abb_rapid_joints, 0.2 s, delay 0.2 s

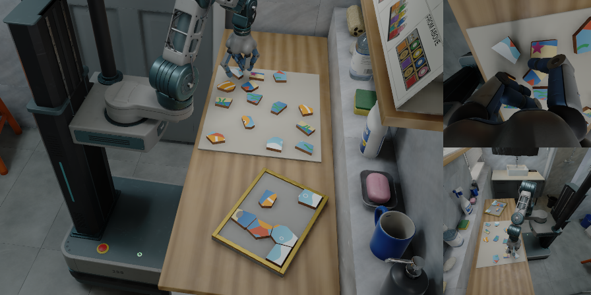R joints 4 -68 20 109 0 51 115, 385 317 65, 0 -1 -100, 63 -78 0, 0, tips 0 22 127, 41 0 158, 0 -18 94, -41 0 158. Torso joints 513. Base. Camera 536 -1071 1047, -11 70 -71, 99 17 2
MoveAbsJ [3.7,-67.7,19.8,109.4,0.0,51.4,115.2], vmax, fine, tool0;
g_MoveTo 0.0;
Set_thumb [0.0,22.5,127.0];
Set_index [41.4,0.0,157.8];
Set_middle [0.0,-18.0,94.4];
Set_ring [-41.4,0.0,157.8];
Set_torso [513.1];
Set_base [0.0,0.0,0.0];

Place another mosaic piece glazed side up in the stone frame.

MoveAbsJ [-1.8,-65.8,24.1,104.6,-0.1,51.6,119.1], vmax, fine, tool0;
Set_thumb [0.0,28.3,120.6];
Set_index [41.8,0.0,157.8];
Set_middle [0.0,-22.9,93.5];
Set_ring [-41.8,0.0,157.7];
